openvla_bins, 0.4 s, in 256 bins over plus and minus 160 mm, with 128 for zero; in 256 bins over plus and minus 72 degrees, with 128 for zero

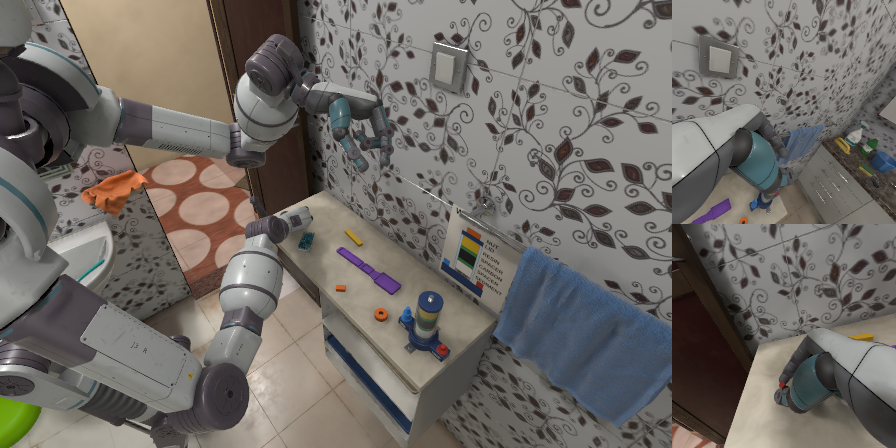R -149 -14 1269, -25 7 97, 92 -28 26, 0, tips 22 43 154, 24 74 156, 8 54 93. L 66 -117 673, 30 95 -13, -93 26 -25, 9, tips 22 -37 154, 24 -79 155, 9 -55 92. Base. Camera 1616, -3 -75 -66

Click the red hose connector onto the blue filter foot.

125 120 118 128 128 129 1 129 138 124 130 118 124 128 128 125 128 128 128 128 128 128 20 128 128 128 128 128 128 128 128 128 128 128 128
